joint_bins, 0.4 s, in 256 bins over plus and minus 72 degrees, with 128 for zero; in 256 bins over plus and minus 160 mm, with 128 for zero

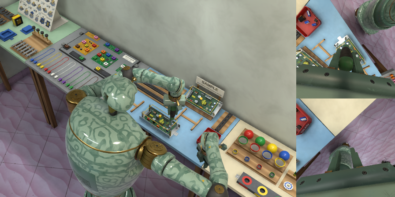R joints 76 93 -73 135 -126 101 -141, 332 -386 121, 1 0 -100, -47 -88 0, 28. L joints 99 -7 -76 80 133 -130 -8, 435 -104 218, 0 -1 -100, -63 78 -1, 29. Torso joints 279. Base. Camera -557 -688 1602, 53 40 -75, 63 -78 2

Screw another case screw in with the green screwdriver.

128 128 128 128 128 128 128 66 121 125 137 127 128 114 45 44 128 128 128 128
